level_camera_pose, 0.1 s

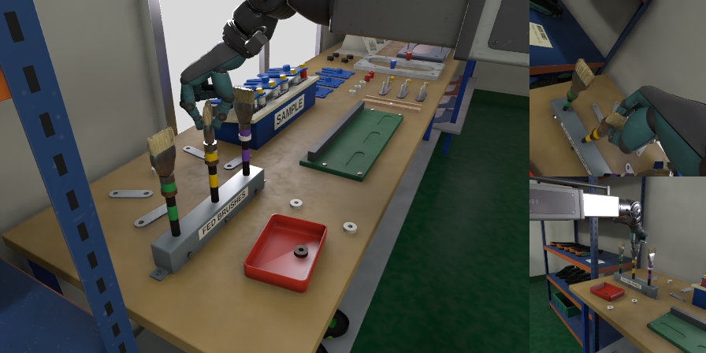R -98 263 598, 0 100 0, -99 0 13, 12, tips 15 34 121, 23 60 122, 7 62 122, -8 30 75, -17 31 66. Camera 480, 0 53 85, 100 0 0
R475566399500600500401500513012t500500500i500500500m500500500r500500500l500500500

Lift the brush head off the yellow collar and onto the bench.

R475565399500600500401500486000t502519492i499494498m499490496r500499497l501499496
